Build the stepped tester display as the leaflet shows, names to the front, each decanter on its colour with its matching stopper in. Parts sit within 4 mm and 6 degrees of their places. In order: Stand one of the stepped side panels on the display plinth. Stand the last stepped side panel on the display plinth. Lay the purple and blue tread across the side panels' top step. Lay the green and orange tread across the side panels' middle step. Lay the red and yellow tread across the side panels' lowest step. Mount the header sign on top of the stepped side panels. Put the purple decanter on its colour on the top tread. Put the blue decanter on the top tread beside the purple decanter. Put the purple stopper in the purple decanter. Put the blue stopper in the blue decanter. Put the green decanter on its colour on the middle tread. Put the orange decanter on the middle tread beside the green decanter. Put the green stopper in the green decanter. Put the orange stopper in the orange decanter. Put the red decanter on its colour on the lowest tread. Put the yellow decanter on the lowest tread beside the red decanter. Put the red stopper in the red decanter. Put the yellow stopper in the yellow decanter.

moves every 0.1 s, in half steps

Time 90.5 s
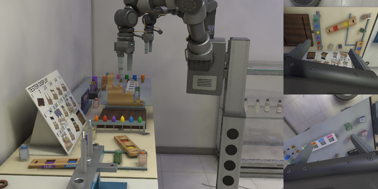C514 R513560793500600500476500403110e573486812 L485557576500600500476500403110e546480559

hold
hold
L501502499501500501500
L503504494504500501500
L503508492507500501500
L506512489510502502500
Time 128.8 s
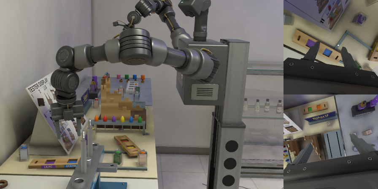C514 R467552705458591500501500600110e530482755 L435611524501599516596495526061e494525507

L473556423497552500500
L484558455497532500500
L492548480497514500500
L500528497
L500510500
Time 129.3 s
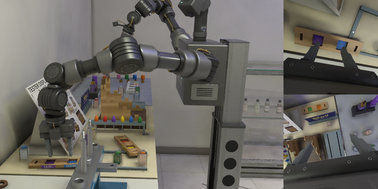C514 R467552705458591500501500600110e530483755 L431623513505599514600495502061e488532513

hold
hold
hold
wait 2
L500498503
hold
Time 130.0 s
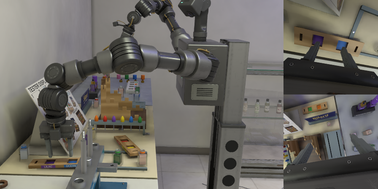C514 R467552705458591500501500600110e530483755 L431623513505599514600495502061e488532512

hold
hold
L499516501500502500500
L499530501501502499500
L500538503
L500532503503500500460
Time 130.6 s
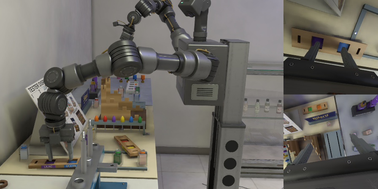C514 R467552705458591500501500600110e530483755 L431627513506599514600494501061e487535513

L500520503501500501460
L500508500500500500460
L500500500500500500460
L500496500500500500490
L500476500500500500490
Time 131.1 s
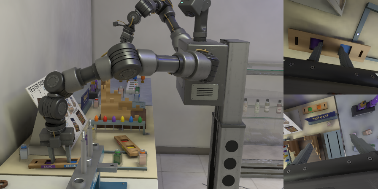C514 R467552705458591500501500600110e530483755 L431630514505599515600494501045e487537513

L501448504500498500490
L507414513500492500500
L514390526500484500500
L521382544501472501500
L529388561501460501500
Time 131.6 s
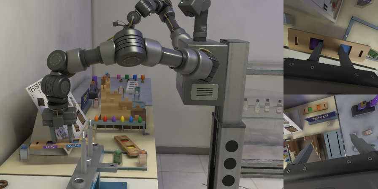C514 R467552705458591500501500600110e530483755 L433609518503599515599495512045e492524510

L539402580501448501500
L546418592501438501500
L550436602500430503500e540472472
L551448610500426503500e530466488
L554458615500424503500e516464504
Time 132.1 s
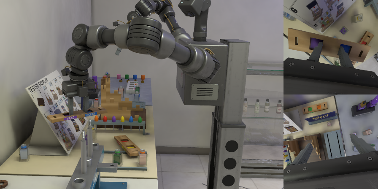C514 R467552705458591500501500600110e530482755 L444590541492599514580498560045e503514502

L555466617503424503500e501464521
L557470618501426501500e490450544
L557470618501428501500e478442563
L554466618500434500500e469442580
L551464621500442500500e473434596
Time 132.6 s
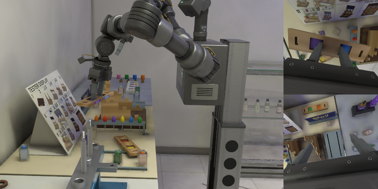C514 R467552705458591500501500600110e530482755 L457582569483598506530500595045e500502514

L545462621500458497500e482428607
L540460621501472496500e487436607
L534464626503486494500e482454604
L528476629e477470609
L522488632501498496500e476480616
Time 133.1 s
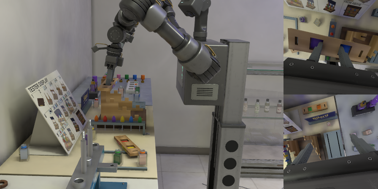C514 R467552705458591500501500600110e530482755 L466573599484599503508499600045e496488540

L520498632500496497500
L517506635499494499500
L515514630500494500500
L511532626500494500500
L507548616500496500500e486530623
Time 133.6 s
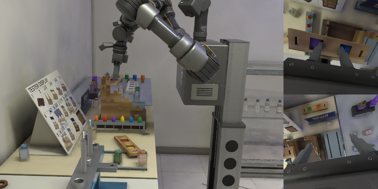C514 R467552705458591500501500600110e530482755 L470576632486599501504500600045e490489572

L499570591500496500500e483544603
L491584562e472562575
L488578531500498500500e468562539
L487560510
L490530498
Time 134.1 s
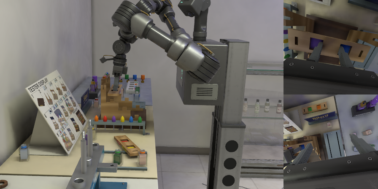C514 R467552705458591500501500600110e530482755 L469593646486599500501500600045e485501589

L497512497
hold
hold
hold
L499502499
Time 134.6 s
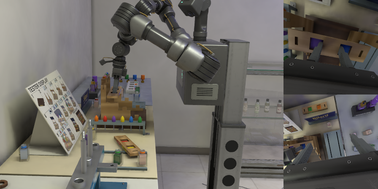C514 R467552705458591500501500600110e530482755 L468595646486599500502500600045e484502589

L497504500500500503500
L497508503501500504500
L499508501
L500510500
L499510499
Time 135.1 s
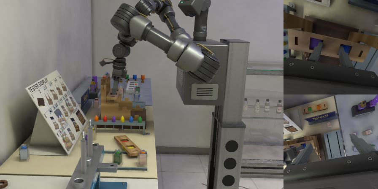C514 R467552705458591500501500600110e530482755 L468596646484599500502500600045e484503589

L500512500
L499514501
L499514501
L499516501
L500518500
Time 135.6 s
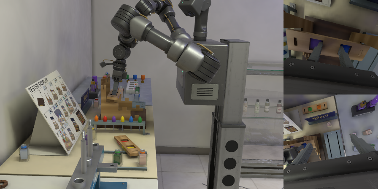C514 R467552705458591500501500600110e530482755 L468598646484599498501502600046e484504591

L499500499500500500500
L500500500503500500500
hold
L500500500
hold
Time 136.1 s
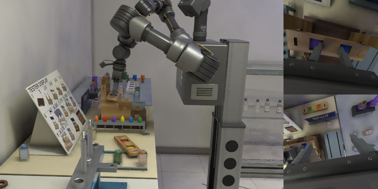C514 R467552705458591500501500600110e530482755 L468598646484599500502501600045e483505590

hold
L500498500501500499500
L500500500504500493500
L500502500506500489500
L500506500507502487500
